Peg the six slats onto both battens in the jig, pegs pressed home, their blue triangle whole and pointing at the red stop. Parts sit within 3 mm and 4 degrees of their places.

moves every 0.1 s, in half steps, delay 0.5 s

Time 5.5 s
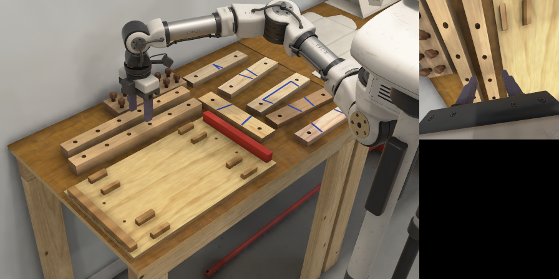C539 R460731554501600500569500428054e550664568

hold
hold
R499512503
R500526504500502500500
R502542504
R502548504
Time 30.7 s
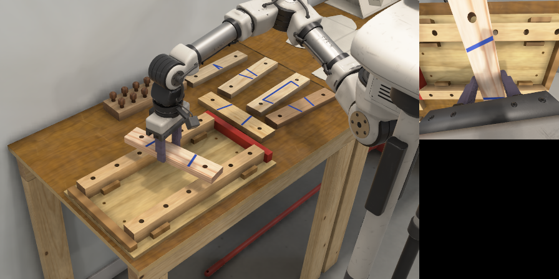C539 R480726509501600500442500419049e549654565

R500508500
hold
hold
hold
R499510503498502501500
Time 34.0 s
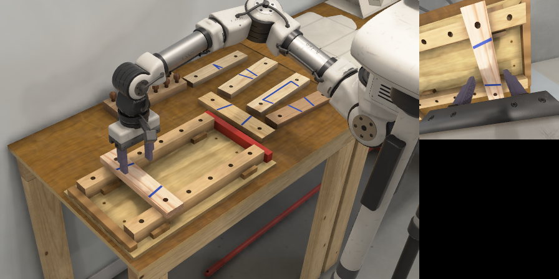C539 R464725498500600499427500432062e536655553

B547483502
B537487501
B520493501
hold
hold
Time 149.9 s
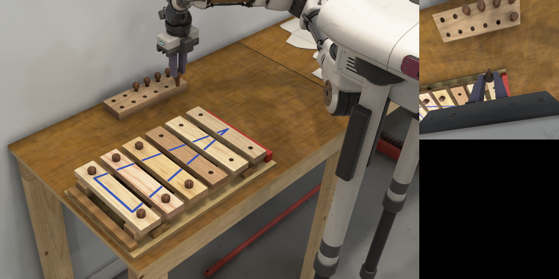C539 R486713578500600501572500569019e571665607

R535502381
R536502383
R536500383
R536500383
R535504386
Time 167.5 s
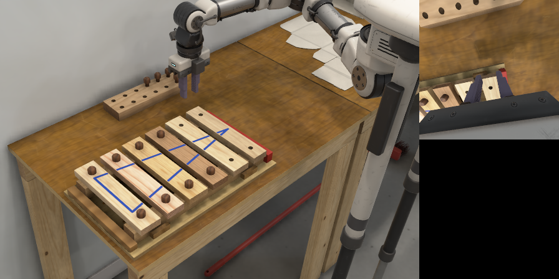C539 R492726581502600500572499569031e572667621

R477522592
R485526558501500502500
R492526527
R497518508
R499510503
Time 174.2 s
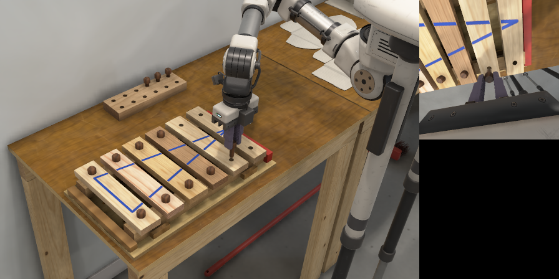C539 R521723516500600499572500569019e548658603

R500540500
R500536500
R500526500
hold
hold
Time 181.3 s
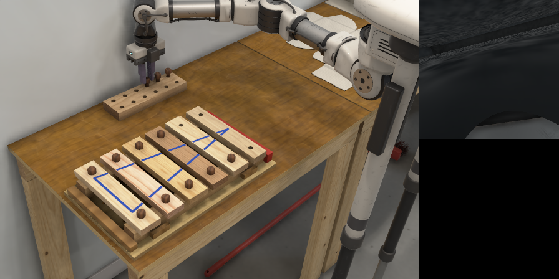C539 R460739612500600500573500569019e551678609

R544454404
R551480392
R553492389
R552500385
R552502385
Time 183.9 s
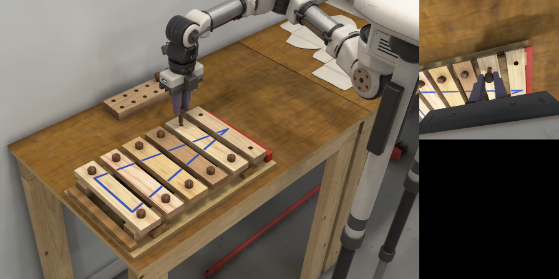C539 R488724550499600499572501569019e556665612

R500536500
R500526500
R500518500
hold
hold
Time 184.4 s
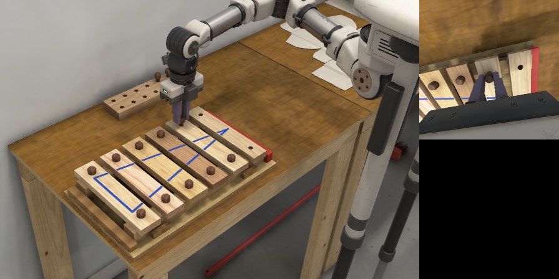C539 R488732550499600500572501569020e556669612

R500508500
R500500500497500499512
hold
hold
hold
hold
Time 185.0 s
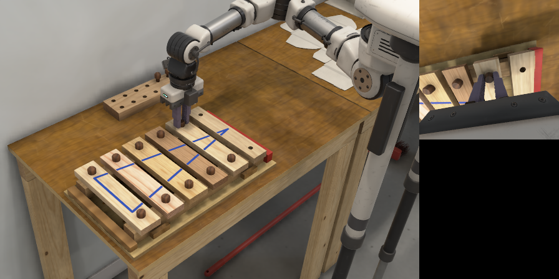C539 R488734550499600500572501569019e556670612

hold
R500498500
hold
hold
hold
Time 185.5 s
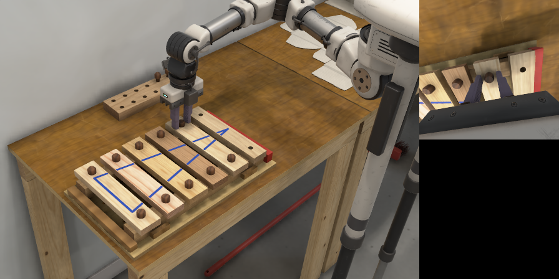C539 R488734550499600499572501569031e556670612

R500490500
R500476500
R500452500
R498434505
R490426532502500499500
R482434566
R475458595
R471478607
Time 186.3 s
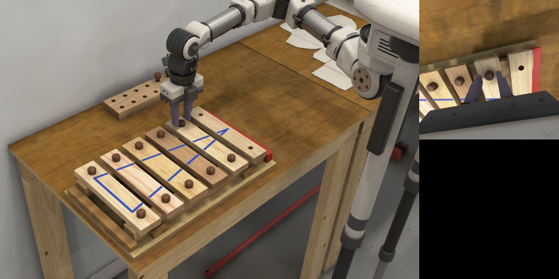C539 R488729550499600499572502569031e557667612

R470494614
R467498613
R467502613502500499500
R467500613
R468502615
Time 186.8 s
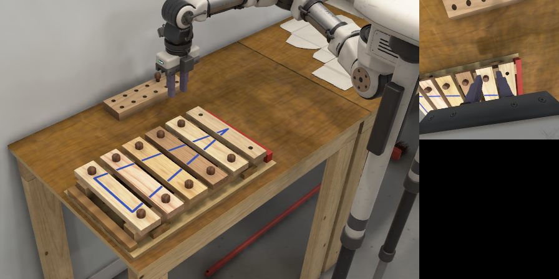C539 R484716564499600499572501569031e560662614

R470506614
R471526607
R472546594502500499500
R478566568
R488570538
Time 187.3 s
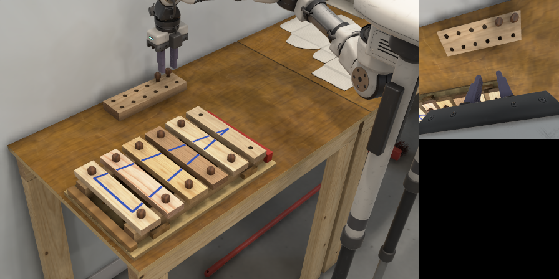C539 R476715593500600500572500569031e564664617

R495556515
R497534503
R498516501
R499508498
R499504498
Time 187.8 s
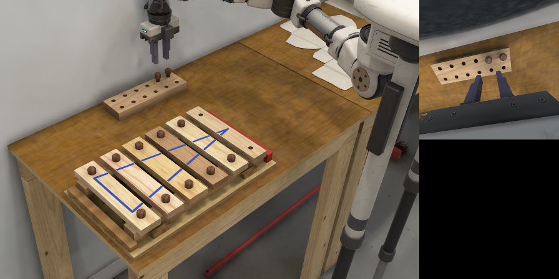C539 R470725616501600500572499569031e561670616

R500502500
hold
hold
R494502507
R488506512
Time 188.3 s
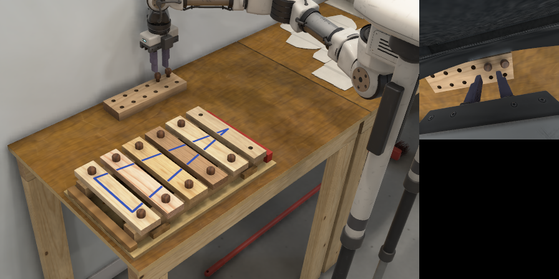C539 R470732617501600501572499569031e561674616

R488516512
R493524505
R499530503
R501530502
R500524500
R498516501
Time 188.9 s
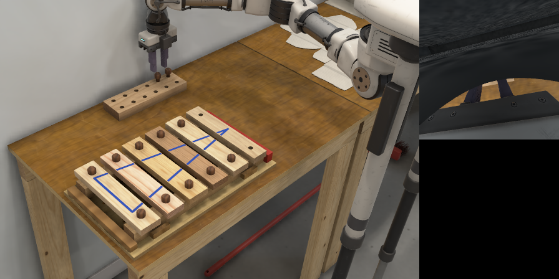C539 R468733619500600501572499569031e559674615

R498508501
R500504500
hold
R500500500498502501469
hold
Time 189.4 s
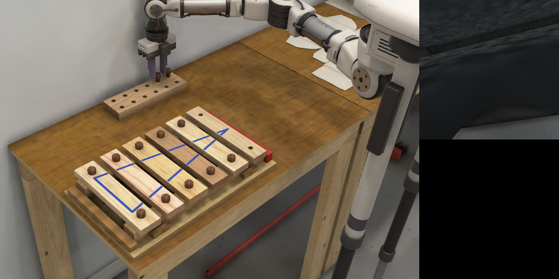C539 R468739619501600501572499569031e559678615

R500500500500500500500
hold
hold
hold
hold
hold
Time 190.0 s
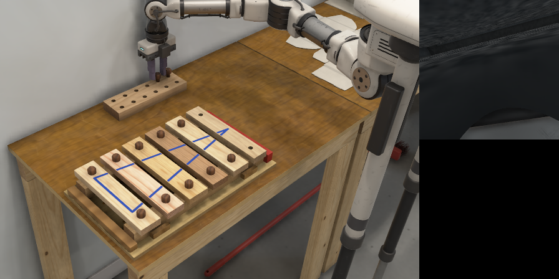C539 R468740619500600500573500569031e559678615

R500488500
R500474500
R502448499
R505428496
R514408481
R528404462
R546418440
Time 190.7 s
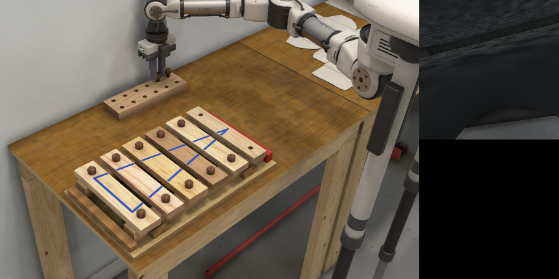C539 R468740619500600500572499569019e559678615

R560444421
R569472406
R571488401
R573498400499500498500
R573500400
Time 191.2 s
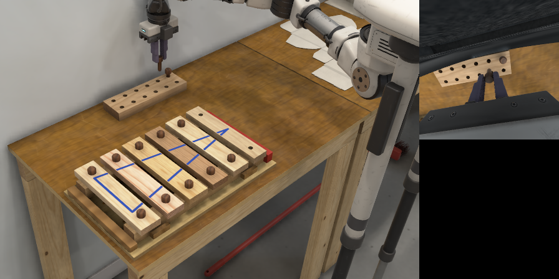C539 R470721615500600500573500569019e561668616

R573502400
R573502398e518500508
R573502398e512496504
R573502400e506490500
R573502400e498486494
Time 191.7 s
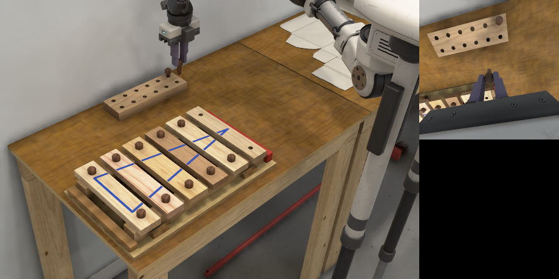C539 R487713593500600501573500569019e573662621

R573502398500500500500
R573502398
R573502400
R573502400
R570504402
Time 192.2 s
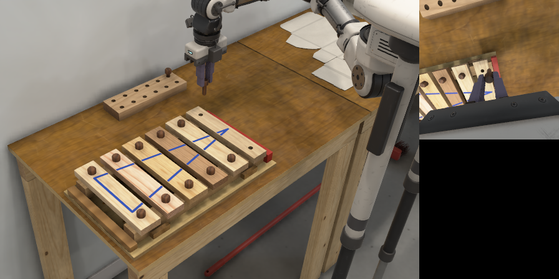C539 R505713568500600501573500569019e578660622

R562510414
R551514429
R533518454
R516518476
R504514494
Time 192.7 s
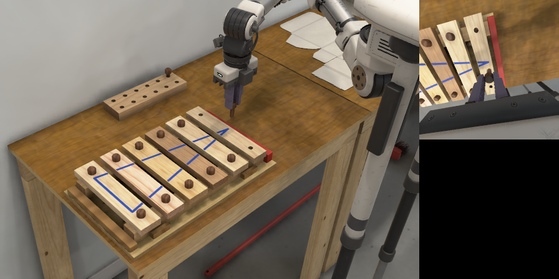C539 R523713543500600501573499569019e574655619

R499508498
hold
hold
hold
R500514500
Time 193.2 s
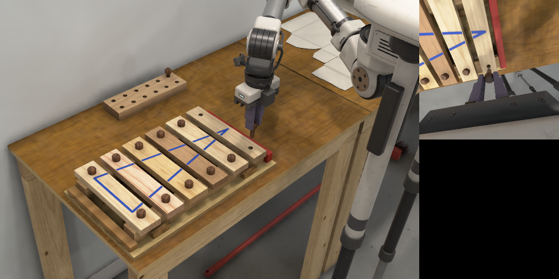C539 R534717528500600501573499569019e565652613

R498528501498500501500
R498532501
R500528500
R502524499
R500526500
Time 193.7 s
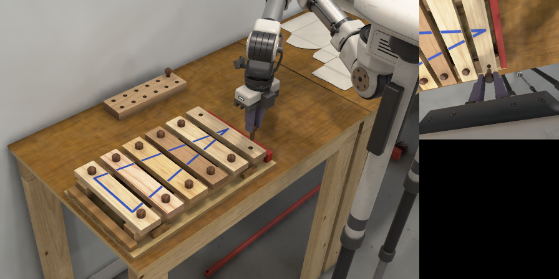C539 R534718528500600500573500569019e565652613

R500532500
R501538502
R500540500
R500540500
R500534500
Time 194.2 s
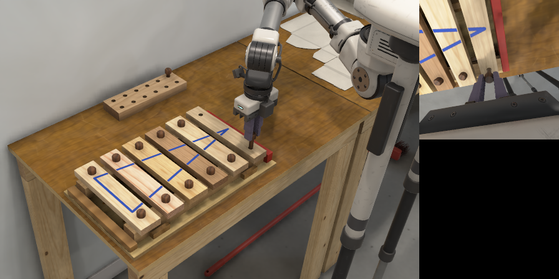C539 R534725528500600500573500569019e564655614

R500524500
hold
hold
R500516500
hold
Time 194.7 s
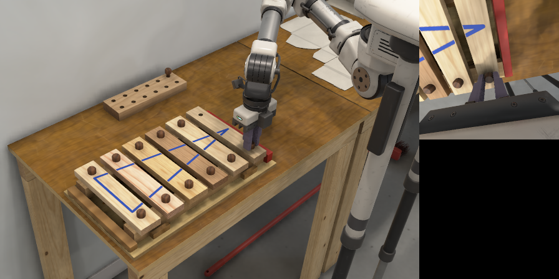C539 R534734528500600500573500569020e562659614

hold
R500508500
R500502500497500499512
R500500500
hold
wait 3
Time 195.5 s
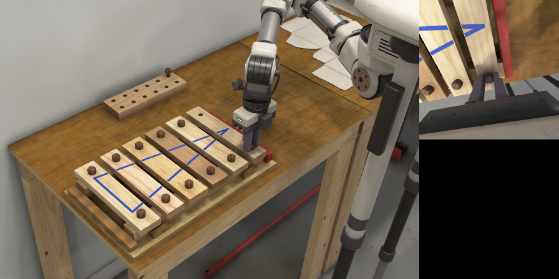C539 R534734528500600500573500569019e562659614

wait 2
R500488500
R500474500
R499452503
R495436509
R477434538
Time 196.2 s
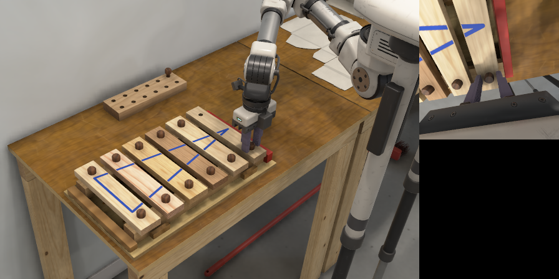C539 R534734528500600499573501569032e562659614

R459448569502500499500
R446468594
R440484601
R437496604
R437500604
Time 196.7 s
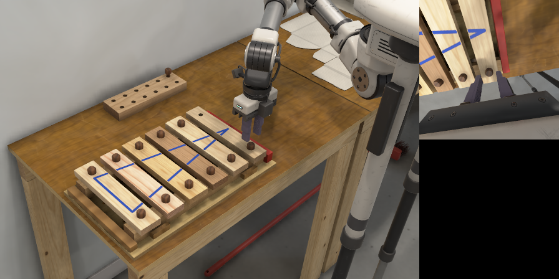C539 R533723529500600499572501569032e565656614

R440502605
R437500604
R437500604
R437500604
R437500604
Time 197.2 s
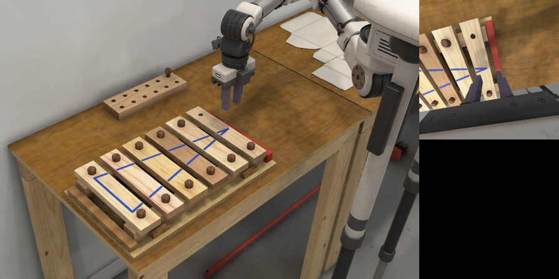C539 R518717556500600499573500569032e580659623

R439500603
R437502604
R436502602
R436502602
R436504602
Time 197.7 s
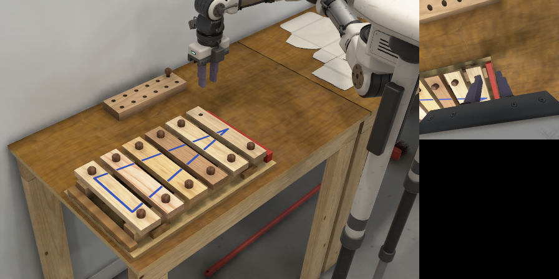C539 R504718580500600499573500569032e583662625

R437514600
R441532594
R455552569
R470562543
R484552520
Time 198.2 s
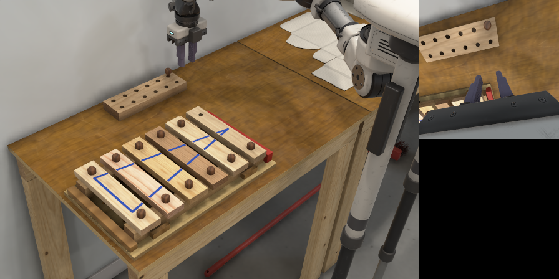C539 R489718606501600499573500569032e578665624

R494534507
R498518501
R499508498
R499504498
hold
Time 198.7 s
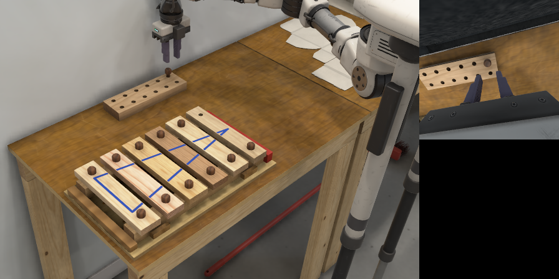C539 R478730624501600500573500569032e568673620

hold
hold
R492502506
R488504512
R488514512
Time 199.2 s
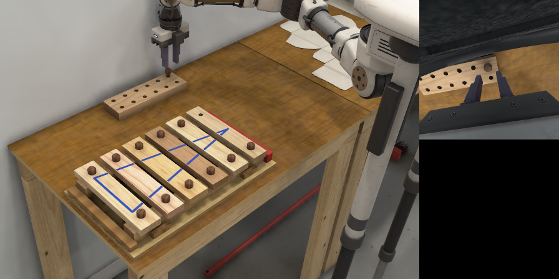C539 R478732624500600500573500569032e568674621

R493524505
R496530502
R500530500
R500524500
R500518500
hold
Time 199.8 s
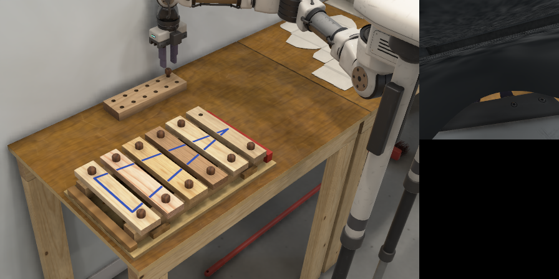C539 R476734626500600500573500569032e567675620

hold
hold
R500500500500500500469
hold
hold
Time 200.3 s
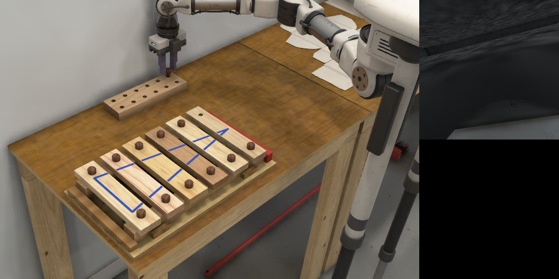C539 R475740626500600500573499569032e566678620

hold
hold
hold
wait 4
R500486500
R500468500
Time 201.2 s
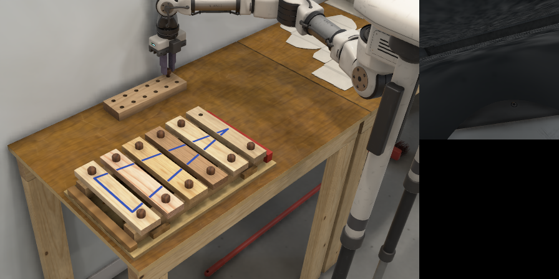C539 R475740626500600501573500569020e566678620

R502436499
R504412494
R513400473
R522406448
R534430421
R541456401
R547482389
